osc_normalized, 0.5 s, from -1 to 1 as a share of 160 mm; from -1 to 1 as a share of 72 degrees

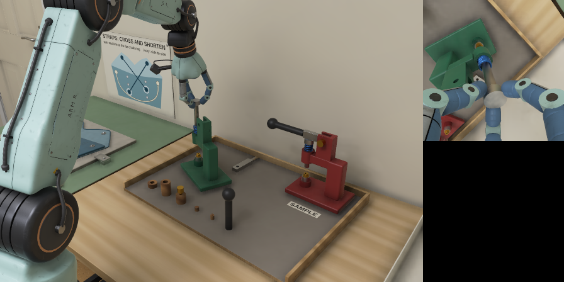R 553 118 239, 23 2 -97, 97 10 23, 20, tips 0 -17 147, 16 10 146, -17 10 146. Base. Camera -285 -564 653, 71 54 -45, 59 -81 -3

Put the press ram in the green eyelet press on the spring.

[0.002, 0.001, -0.068, 0.000, 0.000, 0.000, 0.92, 0.000, 0.000, 0.000, 0.000, 0.000, 0.000, 0.000, 0.000, 0.000, 0.000, 0.000, 0.000]
